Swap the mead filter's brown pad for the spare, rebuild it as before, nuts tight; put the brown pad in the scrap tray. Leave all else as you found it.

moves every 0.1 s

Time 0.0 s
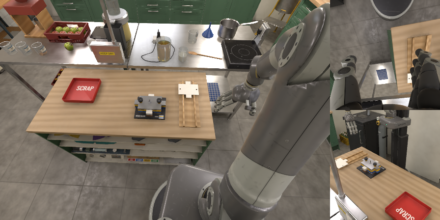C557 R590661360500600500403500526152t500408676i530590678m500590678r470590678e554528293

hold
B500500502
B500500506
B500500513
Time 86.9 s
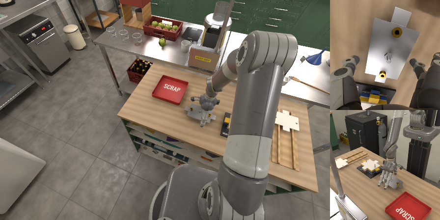C557 R560704381499600500517501599139t500418676i530624657m500580678r470619662e556553326

R501470500t500508500m500489500
R502466499500501500500t500507500m500488500
R503465497499504500500t500506500m500488500
R509467493499509500500t500506500m500488500
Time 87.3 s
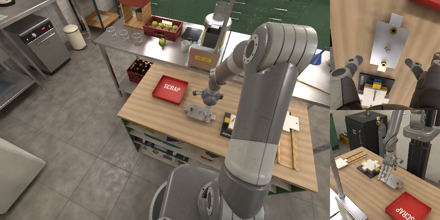C557 R561692381499600500518500598119t500425676i530624657m500568678r470619662e555545318

R516471488500516500500t500507499m500488500
R526478480500527500500t500508499m500488500
R536485472499536500500t500509499m500488500
R544493466499543500500t500509500m500488495
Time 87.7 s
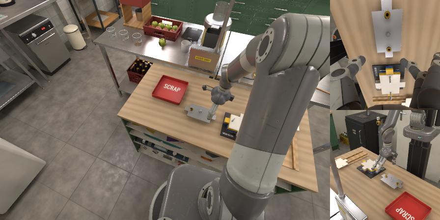C557 R572679372499600500556500583094t500435676i530625657m500552678r470619662e556537308

R549498463500549500500t500509500m500488489
R550500461500551500500t500510500m500488484
R550500461499551500500t500510500m500496492
R548502464499548499500t500510499m500497493
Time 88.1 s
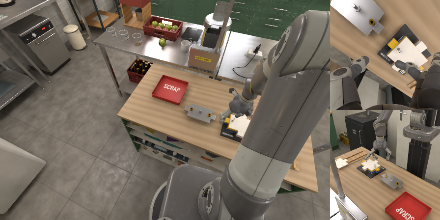C557 R594679355499600501598501519068t500445676i530625657m500536664r470619662e559534303

R544504467499544499500t500512492e511501497
R534507474499534499500t500512488m500498497
R523509481499523499500t500511484
R512510490500512500500t500510496i500499501m500492498r500504496
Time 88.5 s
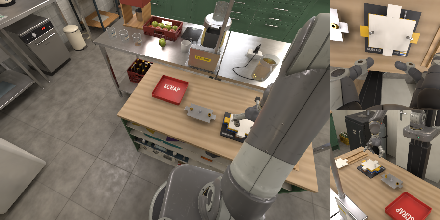C557 R609681344499600500595501469054t500458668i530625657m500535661r470619662e564535303

R505509497500505500500t500499501i500500499m500499500r500506495
R502505499t500500498m500501500
Ri500501499m500504501r500504497
Ri500503497r500503497
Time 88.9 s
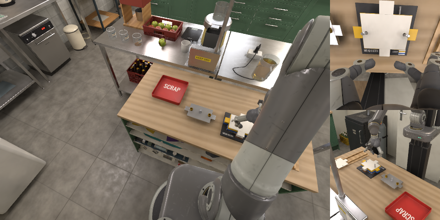C557 R611684342499600500592501461048t500463661i530621660m500534660r470624658e565536304

Ri500503497
Rt500500499i500504496
hold
hold
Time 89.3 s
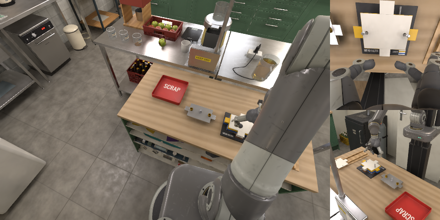C557 R611684342499600500592501461049t500463659i530621660m500535661r470625657e565536304

R500506500
R500513500500499499500
R501523501
R500530500
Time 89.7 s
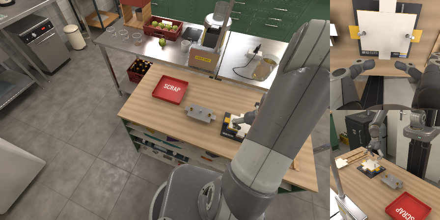C557 R612692342500600500593500462049t500463659i530621660m500535661r470625656e567539308

R500528500
R500521500
R500514499
R500510499
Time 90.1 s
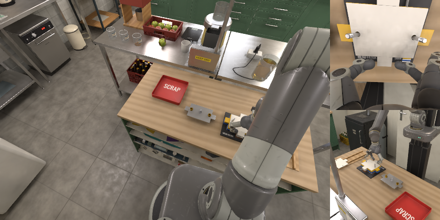C557 R611701342500600500593500462049t500463659i530621660m500535661r470625656e572545313

hold
R500501500
hold
hold
Rt500508499i500504497m500492499
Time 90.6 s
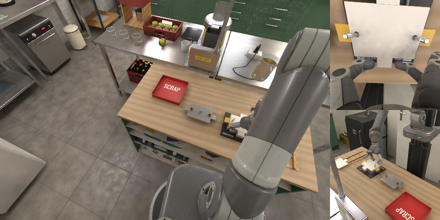C557 R611701342500600500593500462048t500463659i530621660m500535661r470625656e572546313

Rt500512499m500488499
hold
Rt500505500m500495500
Rt500501499i500499500m500495498r500499501
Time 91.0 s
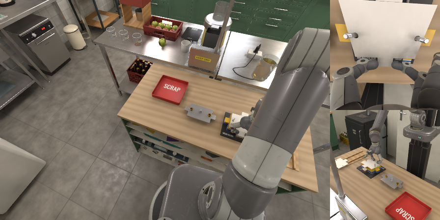C557 R611701342500600500593500462032t500471659i530625657m500527661r470625656e572546313

Rt500501498i500496503m500495497r500496504
Rt500503498i500494505m500493497r500493506
Rt500505497m500493497r500494505
Ri500496504m500492497
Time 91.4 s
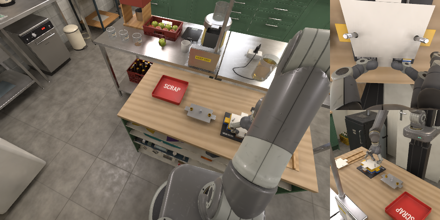C557 R611701342500600500593500462032t500471658i530619662m500526660r470619662e572546313

Rt500506498i500495504m500491497r500496503
Rt500506497i500495504m500490496r500496503
R500499501t500507497i500497502m500489496r500495503
R500498501t500508497i500497502r500496503
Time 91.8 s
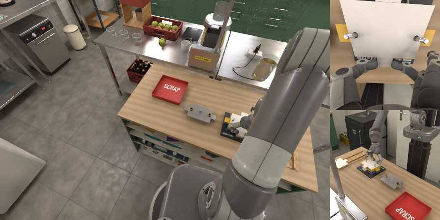C557 R611701342500600500593500462032t500471658i530614665m500526660r470613666e572546313

R500495500500501500500m500488495r500497502
R500492500t500509496i500497502m500487494r500498502
R500488500
R500482500t500510495i500497502m500485493r500497502
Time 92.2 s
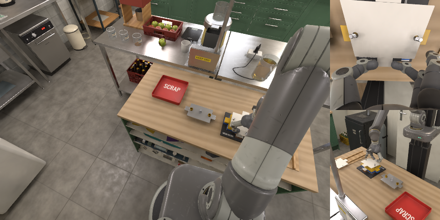C557 R611697342500600500592500461032t500471658i530611667m500526660r470612667e571544312

R500477500i500497502m500484493r500499501
R500473500
R501474499t500511495i500497502m500483492r500499500
R502477499t500512495m500482492r500501499
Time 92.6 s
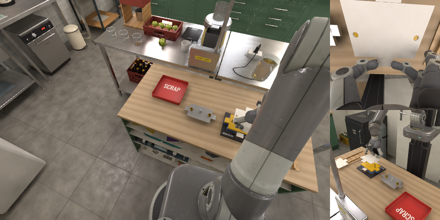C557 R612685342501600500592500461031t500471658i530608669m500526660r470610669e566538306

R508481495t500512494i500497502m500481491r500500499
R518484489499500500500t500513494i500497501r500497502
R529489481498500501500i500497501m500480490r500495503
R539494476497500501500t500514493i500497501m500479490r500494504
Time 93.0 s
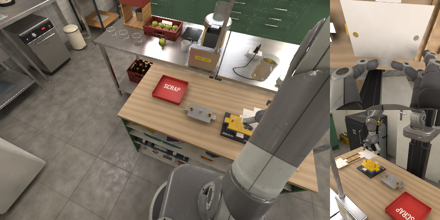C557 R621679336500600498592499461031t500471659i530604671m500526660r470607670e567535301

R545498472497500501500
R546500471497500501500t500515493i500497502m500478489r500496502
R545500470498500501500t500515492i500497502m500477488r500497502
R545500471498500501500t500516492i500496502m500476488r500497502
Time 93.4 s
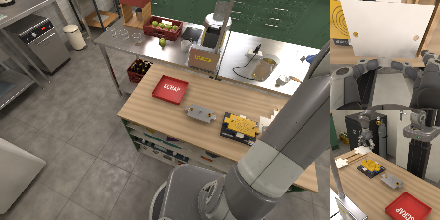C557 R639679324498600495592500461031t500471659i530602673m500526660r470603673e578539300

R545501471497500500500i500496502m500476487r500496502
R544502472497500500500i500496502m500475486r500497501
R540506474498500500500
R535515477498500500500i500497502m500476487r500497501
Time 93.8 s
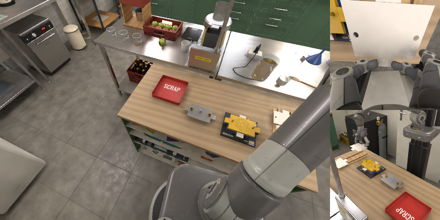C557 R659680312497600491592500461031t500471659i530598675m500526660r470599674e590545300

R528525482i500497501m500476488r500496502
R520534488m500477488
R512537492499500499500
R506535496
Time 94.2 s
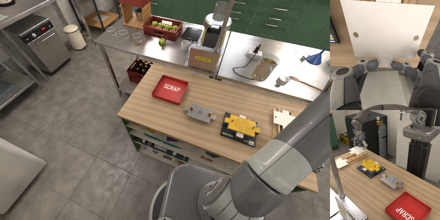C557 R668694306496599489592499461031t500471659i530595676m500526660r470595676e602556302

R502528499
R500519500
R499510500
hold
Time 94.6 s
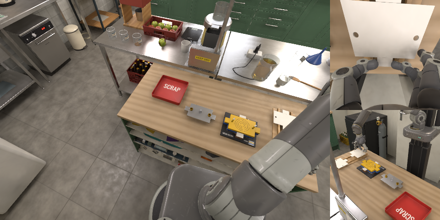C557 R669704305497599489592499462031t500471659i530595676m500526660r470595676e605561304

hold
hold
R500500500
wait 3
R500503500501500501500
